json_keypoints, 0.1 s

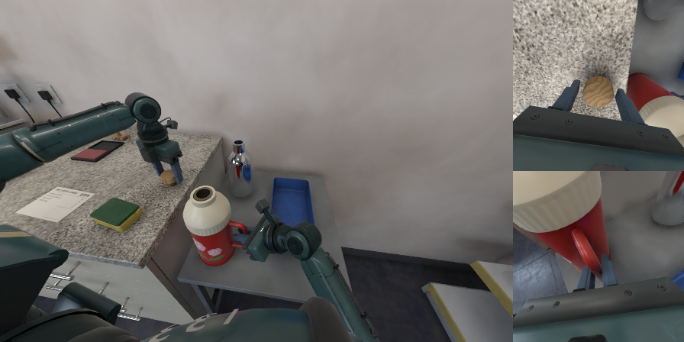R 365 159 100, 18 80 -58, 97 -22 -1, 13. L 423 414 215, 0 1 -100, -10 -100 -1, 66. Base. Head 18 38. Camera 111 27 556, 75 24 -62, 31 -95 0
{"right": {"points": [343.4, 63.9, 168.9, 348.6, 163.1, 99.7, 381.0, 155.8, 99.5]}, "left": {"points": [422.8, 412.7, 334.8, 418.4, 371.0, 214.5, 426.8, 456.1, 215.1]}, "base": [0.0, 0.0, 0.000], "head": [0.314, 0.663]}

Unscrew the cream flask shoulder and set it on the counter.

{"right": {"points": [343.8, 64.0, 168.7, 355.1, 162.0, 99.6, 374.9, 157.5, 99.4]}, "left": {"points": [422.7, 413.2, 334.9, 418.2, 369.1, 214.7, 427.1, 458.3, 215.1]}, "base": [-0.1, -0.1, 0.000]}
